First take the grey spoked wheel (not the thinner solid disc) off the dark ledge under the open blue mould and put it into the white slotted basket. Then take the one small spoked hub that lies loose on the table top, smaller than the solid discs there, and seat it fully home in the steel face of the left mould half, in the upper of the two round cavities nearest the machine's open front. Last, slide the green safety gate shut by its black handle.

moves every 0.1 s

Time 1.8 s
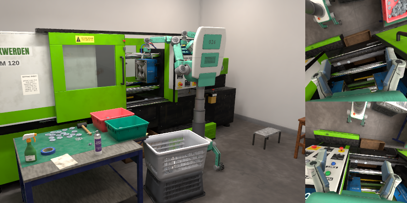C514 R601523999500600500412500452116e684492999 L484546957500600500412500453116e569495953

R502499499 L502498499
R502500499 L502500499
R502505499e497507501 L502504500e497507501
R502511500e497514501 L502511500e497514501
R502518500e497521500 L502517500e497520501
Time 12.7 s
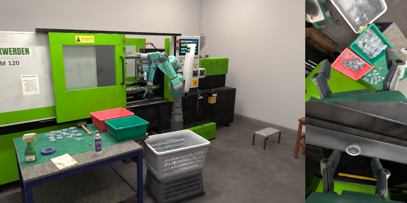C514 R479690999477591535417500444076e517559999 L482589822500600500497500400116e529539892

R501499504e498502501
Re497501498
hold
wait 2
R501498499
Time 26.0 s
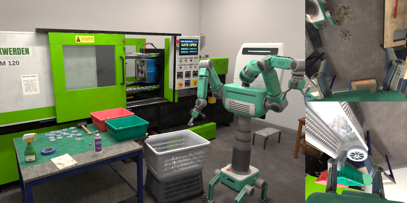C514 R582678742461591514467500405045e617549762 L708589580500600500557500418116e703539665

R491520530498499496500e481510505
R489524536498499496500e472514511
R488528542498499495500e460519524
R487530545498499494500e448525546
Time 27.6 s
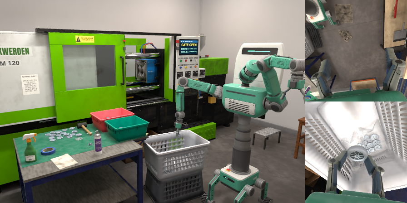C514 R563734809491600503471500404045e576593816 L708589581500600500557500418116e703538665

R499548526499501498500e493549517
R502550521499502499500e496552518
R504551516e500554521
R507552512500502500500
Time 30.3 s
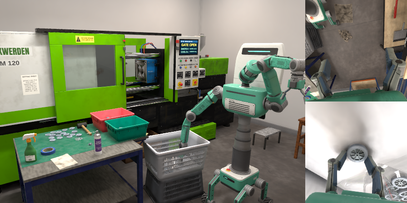C514 R574819819488599505460500408045e598682813 L708589581500600500557500418116e703539665

hold
hold
hold
hold
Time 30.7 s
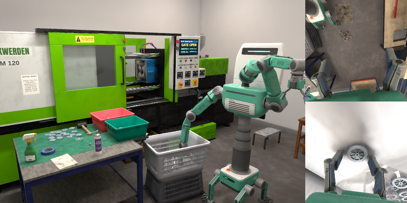C514 R574819819489599505460500408062e598682813 L708589581500600500557500418116e703539665

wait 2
R500496500
R499487501500499499500
R498476502499497498500
R497464504499496496500
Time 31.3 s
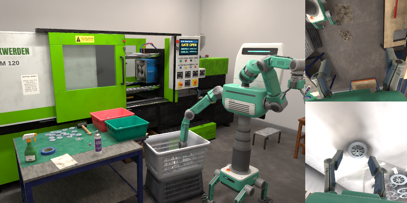C514 R574814819490599504462500408062e594677816 L708589581500600500557500418116e703539665

R496456505498495494500
R494449506498494493500
R495445508498494493500
R495442509499494493500
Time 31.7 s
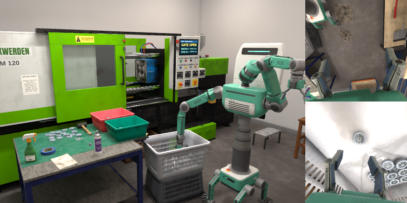C514 R571795821498600501470500405062e581656820 L708589581500600500557500418116e703539665

R494442509499494493500
R492442509499494494500e481447485
R492443509499495495500e486448487
R492443510499495495500e489451484
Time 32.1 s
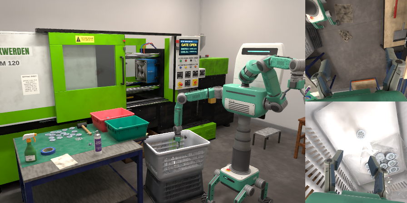C514 R568772825506600499477500403062e574634818 L708589581500600500557500418116e703539665

R491443510499494496500
R490442511500494497500
R489442511500495497500
R488443511500495498500e501454483
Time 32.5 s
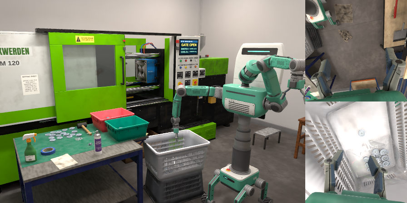C514 R565750829510599498485499401062e572613813 L708589581500600500557500418116e703539665

R488443511500495499500e504455487
R488443512501496499500e506457486
R487443513501496500497e507461479
R487443513501496501500e508464480
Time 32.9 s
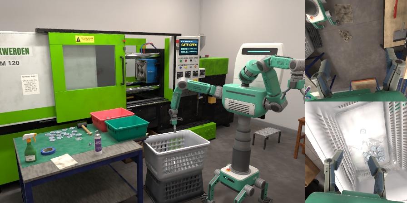C514 R560727833511599498491499400062e574595809 L708589581500600500557500418116e703539665

R487443513500496501496e511463485
R486443513500496502500e513463489
R486444514500496503500e514466491
R485443513501497503500e516466492
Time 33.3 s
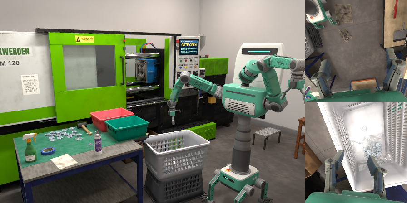C514 R555705838509600498497499400058e580579805 L708589581500600500557500418116e703539665

R485443513501497503500e515471488
R485443514501497504500
R486444514501496504500
R487449512500497503497e512483487
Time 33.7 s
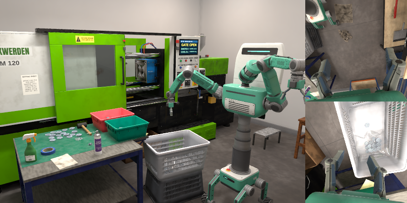C514 R549683844504600500502499400058e587567801 L708589581500600500557500418116e703539665

R489454511500497503500e509488487
R491463508e507491491
R493472506501498502500
R497484504
